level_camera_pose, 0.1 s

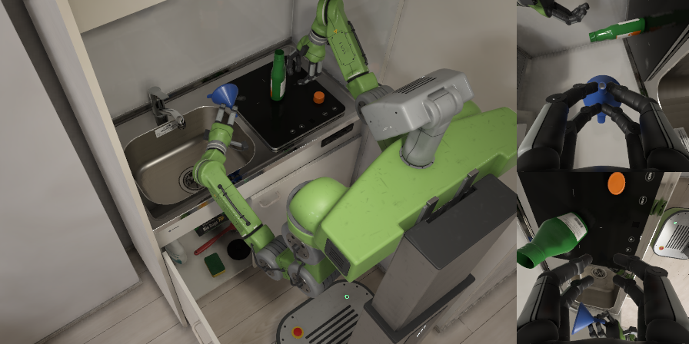R 130 1099 1205, -30 95 -1, 63 19 -75, 29, tips 19 -22 147, 18 23 147, -18 23 146, -18 -22 146. L -101 1113 1058, 18 1 98, -22 98 3, 8, tips 19 11 146, 18 -13 146, -18 -7 146, -18 4 146. Camera 2004, 0 81 59, 100 1 0
R532775551470595499563519425029t500500500i500500500m500500500r500500500 L475778514518501598478598503008t500500500i500500500m500500500r500500500

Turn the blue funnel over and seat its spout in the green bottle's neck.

R530771549468595499559519422030 L475778514524495597468594513000t500493497i500512496m500512495r500487494
